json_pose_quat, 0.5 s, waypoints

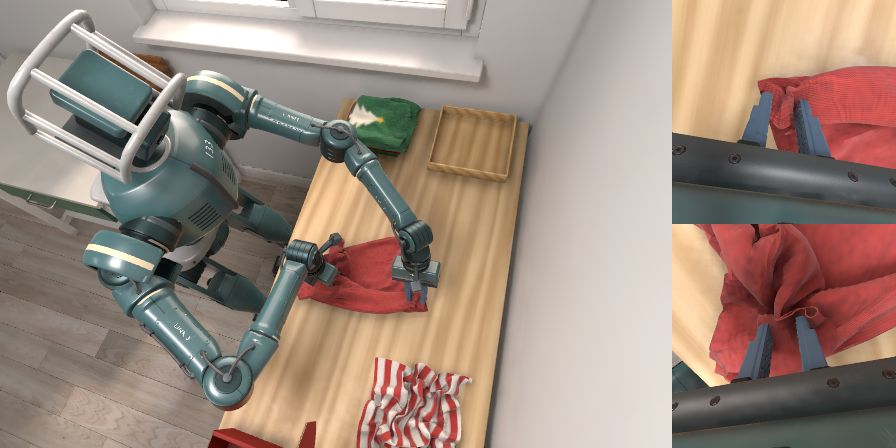R 365 -55 39, 6 8 -100, 96 -26 4, 26. L 613 -45 34, 14 -41 -90, -99 -2 -14, 26. Base. Camera 627 -311 1045, -25 37 -89, 94 29 -14
{"right": {"position": [0.365, -0.055, 0.039], "rotation": [0.014, -0.794, -0.606, -0.048], "gripper": 0.026}, "left": {"position": [0.613, -0.045, 0.034], "rotation": [0.100, 0.686, -0.692, 0.200], "gripper": 0.026}, "base": [0.000, 0.000, 0.000]}

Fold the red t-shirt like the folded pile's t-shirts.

{"right": {"position": [0.365, -0.060, 0.056], "rotation": [0.021, -0.793, -0.606, -0.055], "gripper": 0.033}, "left": {"position": [0.612, -0.043, 0.047], "rotation": [0.095, 0.685, -0.693, 0.204], "gripper": 0.032}}
